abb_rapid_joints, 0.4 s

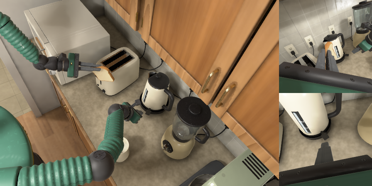R joints 29 95 65 79 46 -43 74, 717 -106 1049, 64 6 -77, 8 -100 -1, 0. L joints 44 56 37 122 136 48 -47, 625 139 1249, 85 -47 -25, -53 -69 -49, 6. Torso joints 928. Camera 262 -539 2091, 42 42 -81, 78 -63 8
T_ROB_R: MoveAbsJ [29.0,95.0,64.8,79.2,46.3,-42.9,73.7], vmax, fine, tool0;
T_ROB_R: g_MoveTo 0.0;
T_ROB_L: MoveAbsJ [44.1,56.1,37.2,122.0,136.0,47.8,-47.3], vmax, fine, tool0;
T_ROB_L: g_MoveTo 5.9;
Set_torso [928.1];

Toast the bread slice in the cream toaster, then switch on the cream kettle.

T_ROB_R: g_MoveTo 0.6;
T_ROB_L: MoveAbsJ [38.3,50.8,38.8,114.9,156.2,35.8,-40.2], vmax, fine, tool0;
T_ROB_L: g_MoveTo 7.4;
